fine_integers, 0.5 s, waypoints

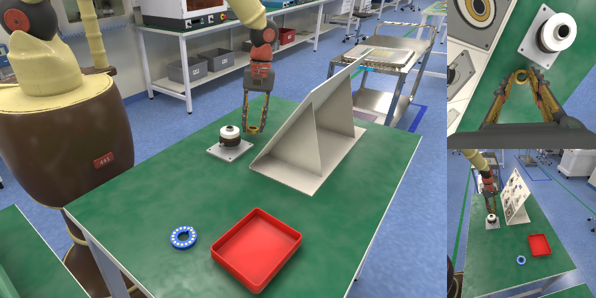R 471 391 45, 0 -15 -99, -86 -51 8, 38. Camera 908 -298 486, -53 65 -55, 78 62 -3
47126,39128,4452,26211,-14822,1080,3789

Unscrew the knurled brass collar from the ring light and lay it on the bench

46759,40106,2264,28318,-13575,91,2674
